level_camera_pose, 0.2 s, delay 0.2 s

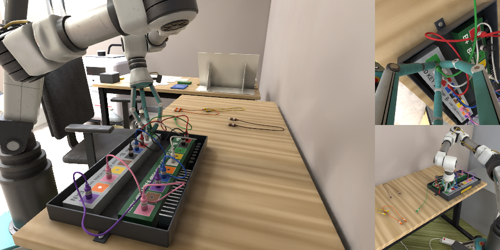R -120 284 700, 21 93 -31, 26 -36 -90, 8, tips 0 -10 198, 9 6 199, -8 6 198. Base. Camera 346, 1 36 93, 100 -2 0
R470571425521593469526464410008t500500500i500500500m500500500 B500500500

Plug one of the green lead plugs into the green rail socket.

R470572425521593469526464410009t500515494i479487490m520487491
